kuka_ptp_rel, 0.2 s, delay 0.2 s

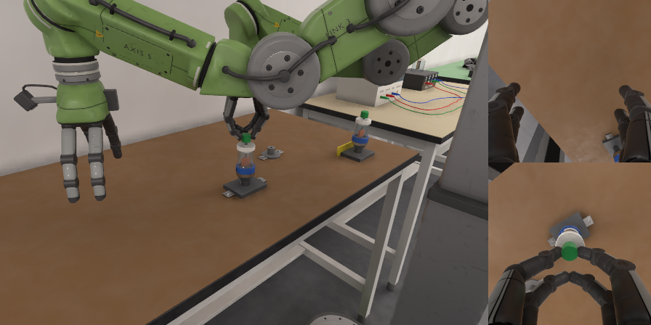R joints -46 -10 49 72 121 146 108, 362 93 147, 0 0 -100, 52 85 0, 16, tips 19 -16 147, 18 16 146, -18 5 142, -18 -7 143. L joints 43 -25 68 69 122 146 -135, 352 449 168, 0 0 -100, 83 -56 0, 126, tips 18 74 147, 18 -74 147, -18 -74 147, -18 74 147. Torso joints 824. Base. Camera -160 609 412, 64 -63 -43, -70 -72 1

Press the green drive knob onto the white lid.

R: PTP_REL {A1 0.04, A2 0.24, A3 -0.69, A4 0.14, A5 0.50, A6 -0.62, A7 0.46}
R: GRIP(1.0)
L: PTP_REL {A1 -0.04, A2 0.11, A3 -0.05, A4 -0.09, A5 -0.01, A6 -0.01, A7 0.04}
